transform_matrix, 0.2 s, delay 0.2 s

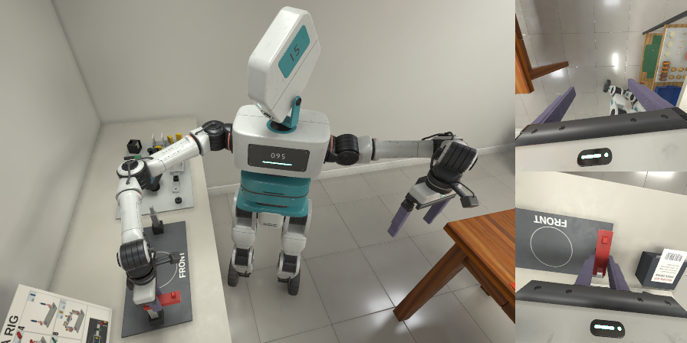R 556 -309 139, 0 0 -100, 93 37 0, 29. L 315 415 349, 0 0 -100, 48 -88 0, 128. Base. Camera 868 -1 989, -74 -7 -67, -13 99 4
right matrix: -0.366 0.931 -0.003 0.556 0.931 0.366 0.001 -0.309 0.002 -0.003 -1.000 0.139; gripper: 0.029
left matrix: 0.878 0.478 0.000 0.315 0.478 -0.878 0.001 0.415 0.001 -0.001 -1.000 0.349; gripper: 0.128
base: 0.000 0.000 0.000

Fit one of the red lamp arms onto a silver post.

right matrix: -0.366 0.931 -0.005 0.555 0.931 0.366 0.002 -0.310 0.003 -0.005 -1.000 0.138; gripper: 0.045
